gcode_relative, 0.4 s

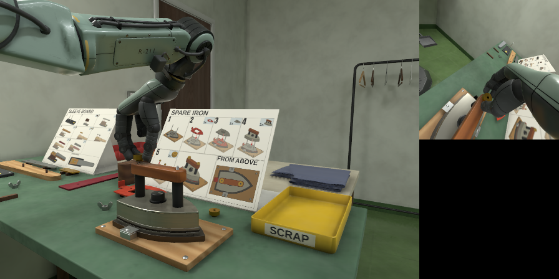R 618 -56 1011, 0 0 -100, -1 100 0, 20, tips 21 36 149, 31 76 150, 7 75 149, -13 51 68. Base. Camera 165 -450 1108, 89 44 -12, 44 -90 0

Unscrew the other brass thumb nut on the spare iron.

G91 G1 X0.2 Y0.5 Z-0.4 A-0.2 B0.0 C-32.0 S27.1
M100 (thumb) -0.1 -5.9 0.2
M100 (index) 0.0 5.8 0.3
M100 (middle) 0.0 5.0 0.2
M100 (ring) 0.0 -0.5 1.5
